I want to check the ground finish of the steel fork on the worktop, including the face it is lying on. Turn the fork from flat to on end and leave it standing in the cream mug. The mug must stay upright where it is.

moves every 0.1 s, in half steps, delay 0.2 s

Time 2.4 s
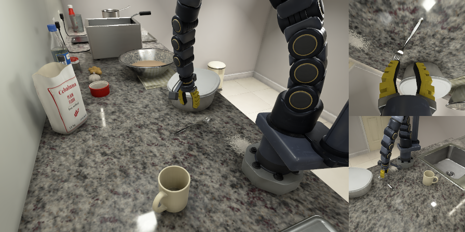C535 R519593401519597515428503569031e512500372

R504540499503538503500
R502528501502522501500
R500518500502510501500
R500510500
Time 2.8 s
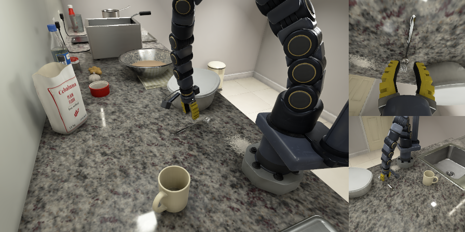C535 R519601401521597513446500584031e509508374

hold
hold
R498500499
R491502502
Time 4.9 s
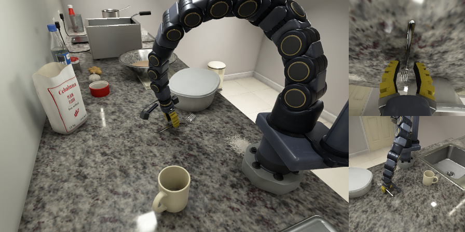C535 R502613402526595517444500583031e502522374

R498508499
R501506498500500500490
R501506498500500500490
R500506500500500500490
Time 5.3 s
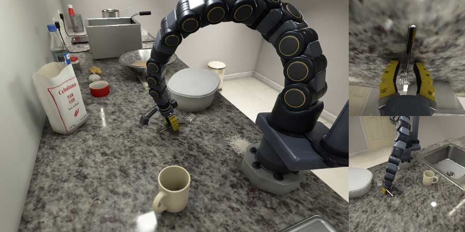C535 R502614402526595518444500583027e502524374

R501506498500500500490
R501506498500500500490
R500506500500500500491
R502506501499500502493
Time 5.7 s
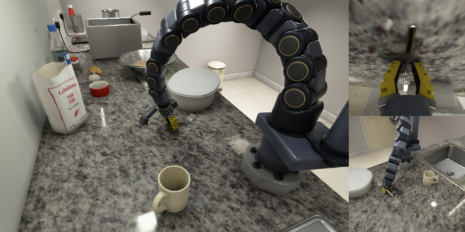C535 R502614402527595518444500583017e502524374

R502506499499500502494
R502506499500500500491
hold
hold
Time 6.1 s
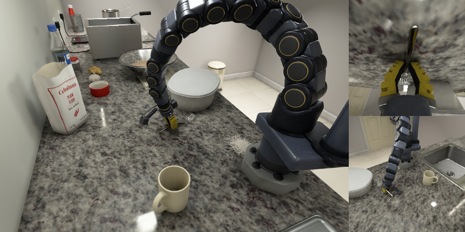C535 R502614402526595519444499583006e502524374

R502506499
hold
hold
R502504499
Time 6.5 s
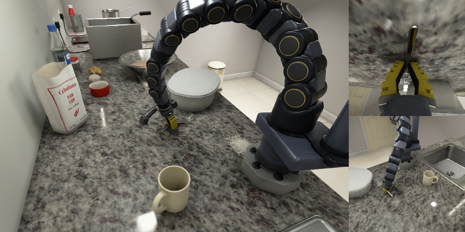C535 R502614402526595519444499583004e502524374

R502502499
R502500501e494496507
R502498501e493494509
R501496498e497494503
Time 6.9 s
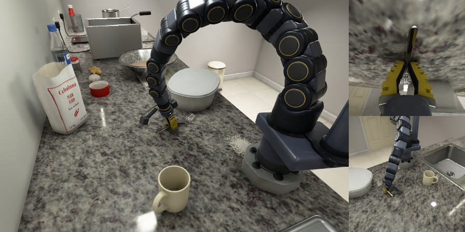C535 R502614402526595518444499583003e501523374

R501494498
R500486500
R500474500498498499500
R497452495495494505500
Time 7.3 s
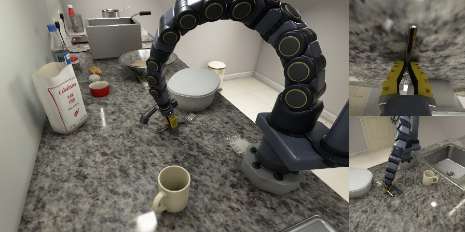C535 R502611402526595518444499583003e501522374

R494432490493490510500
R492426483487484515500
R491432474482480520500
R488436468481480524500
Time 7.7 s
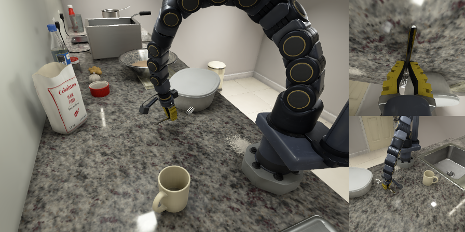C535 R501599400518597514438500578003e503508373

R488438463479480523500
R485442458478478521500
R484446454478478521500
R485452450476480520500
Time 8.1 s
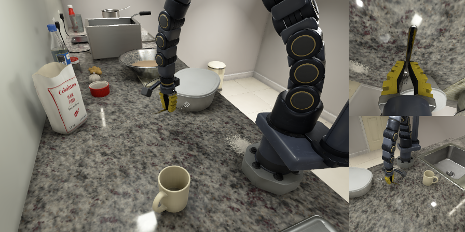C535 R498586393500600501426499568003e513492377

R486454446474480518500
R487456442474478518500
R488462440474478518500
R490464439472480517500
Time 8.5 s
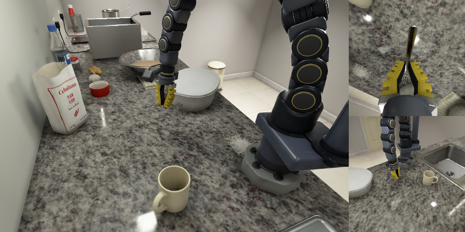C535 R495575379486597478415500553003e522484381

R493466438473480515500
R496470434473480513500
R501474432471478513500
R503476430470478510500
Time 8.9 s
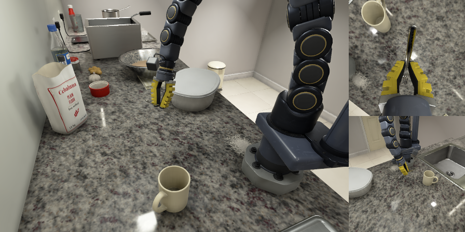C535 R494569367481590460409499542003e529482386

R505478431470480510500
R509482432470480510500
R511484430469480508500
R515486432469478506500
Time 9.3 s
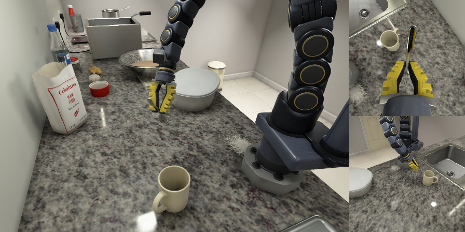C535 R495564351483575436403500525003e531486390

R520488431469478506500
R521490431472480504500
R523494432474480503500
R525500441481484503500
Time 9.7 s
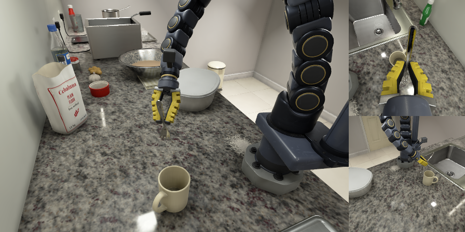C535 R500561335492559420400500510003e530493392

R524502453487490501500
R517504468
R509504482
R504504493500500500500
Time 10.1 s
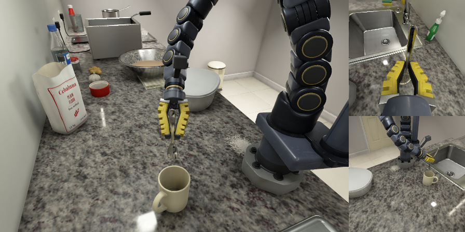C535 R504562327498552415400500503003e528498391

hold
hold
hold
R500506500496500501500
R499516502492500500500
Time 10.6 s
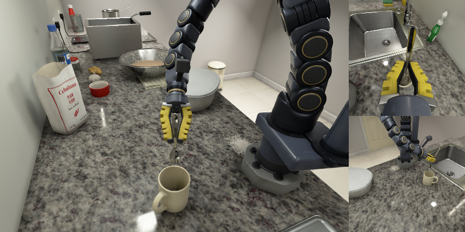C535 R504562326498552415400500503003e527499391

R500524508483500501500
R498530516477500502500
R500540523470500502500
R501548527466500501500
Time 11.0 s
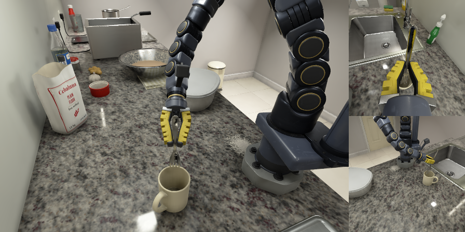C535 R504567328497542409400500503003e527510397

R501554532465502500500e491598533
R501558532468500501500e476588518
R500560523477500502500e468574503
R500556515483500501500e466560497
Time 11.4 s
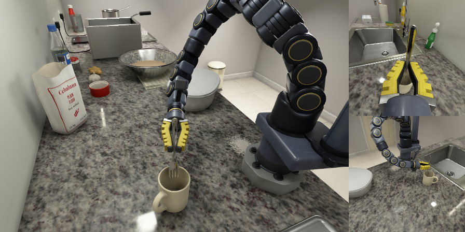C535 R504579334497518402400500503003e524530404

R500544508e473542494
R499532504e481526495
R499520502e487514496
R500510500e490508499
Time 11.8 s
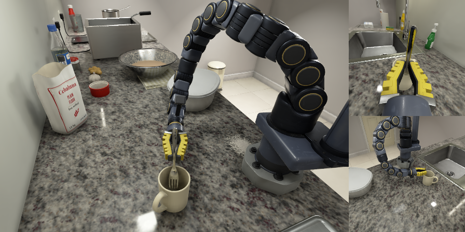C535 R504589336497511401400499503003e518540403

R500504500
hold
hold
R500500500500500500520
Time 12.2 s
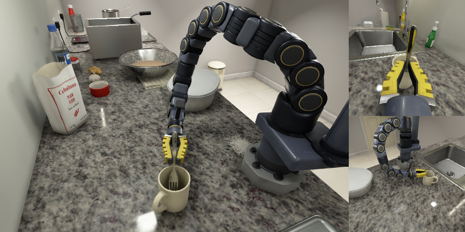C535 R504590336497511401400499503003e517540403

hold
hold
hold
R501498504500500500540
R501494513500500500540
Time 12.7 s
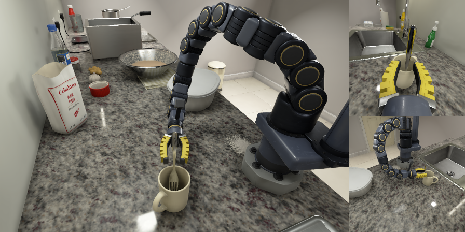C535 R504590336497511401400499503028e517540403

R500484529500500500540
R502474546500500500521
R503470557
R503470557
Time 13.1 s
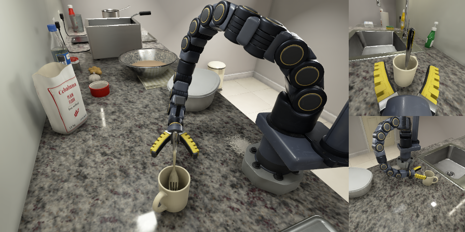C535 R505587342497511401400499503088e520537407

R502476544
R500486529
R500492515
hold
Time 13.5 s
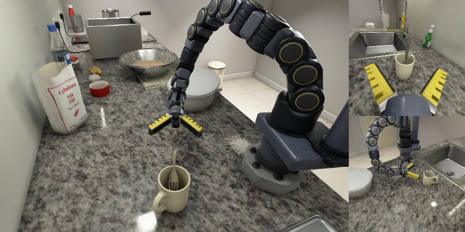C535 R505582352497511401400499503088e523532412

hold
R500500500
hold
hold
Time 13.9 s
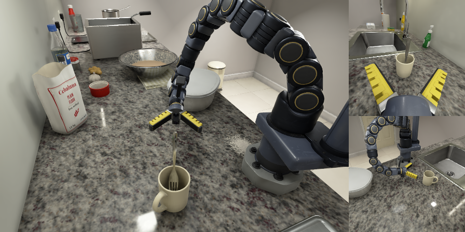C535 R505581352497511401400499503088e523532412

hold
hold
hold
hold
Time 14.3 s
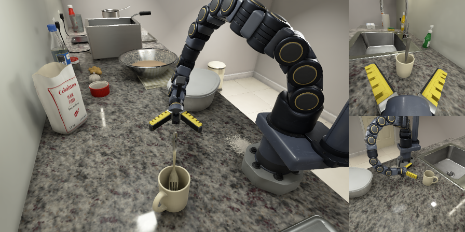C535 R505581352497511401400499503088e523532412

hold
hold
hold
hold
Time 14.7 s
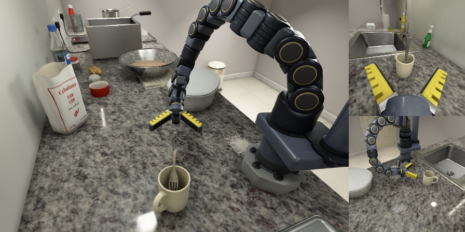C535 R505581352497511401400499503088e523532412

done
